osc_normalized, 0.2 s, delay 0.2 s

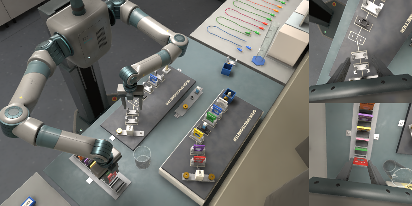R 644 -452 96, 0 0 -100, 3 100 0, 50. L 463 -99 67, 0 0 -100, 82 57 0, 75. Base. Camera 1043 -646 1243, -35 45 -82, 78 62 0

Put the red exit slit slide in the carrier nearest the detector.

[-0.101, 0.200, 0.106, -0.007, 0.005, -0.150, 0.28, 0.144, 0.257, 0.010, -0.002, -0.001, -0.110, -0.16, 0.000, 0.000, 0.000]
